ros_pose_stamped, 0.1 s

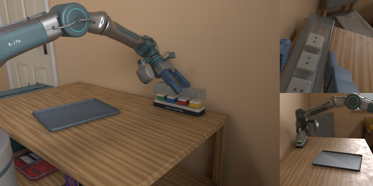R 688 -416 879, -21 -70 -68, -96 28 1, 60. Base. Camera -248 -686 1152, 87 41 -28, 43 -90 -2
pose: {position: {x: 0.6880, y: -0.4160, z: 0.8785}, orientation: {x: 0.553, y: -0.733, z: 0.236, w: 0.319}}
gripper: {position: 0.0604}
base: {forward: 0.0000, left: 0.0000, turn_left: 0.000}

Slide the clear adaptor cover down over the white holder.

pose: {position: {x: 0.6882, y: -0.4167, z: 0.8728}, orientation: {x: 0.550, y: -0.737, z: 0.242, w: 0.309}}
gripper: {position: 0.0569}
base: {forward: 0.0001, left: 0.0000, turn_left: 0.000}
